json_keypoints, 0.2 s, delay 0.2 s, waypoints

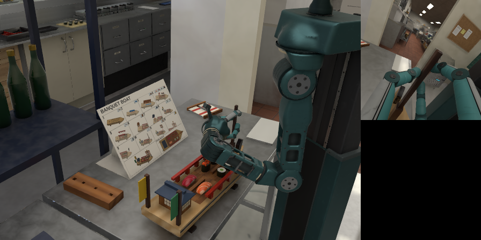R 77 -258 242, -93 -37 -1, -37 93 1, 26, tips 0 -9 153, 24 14 153, -23 13 153. Base. Camera 790 665 831, -41 -79 -46, -89 45 2
{"arm": {"points": [188.4, -214.2, 243.6, 85.1, -279.3, 242.3, 68.4, -236.9, 242.7], "thumb": [0.0, -9.2, 152.7], "index": [23.5, 13.6, 153.0], "middle": [-23.2, 13.4, 152.6]}, "base": [0.0, 0.0, 0.000]}

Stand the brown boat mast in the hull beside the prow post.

{"arm": {"points": [187.8, -212.8, 237.7, 82.5, -272.2, 237.0, 71.0, -244.0, 237.1], "thumb": [0.0, -4.1, 150.3], "index": [23.1, 13.5, 152.7], "middle": [-22.5, 13.1, 152.4]}}
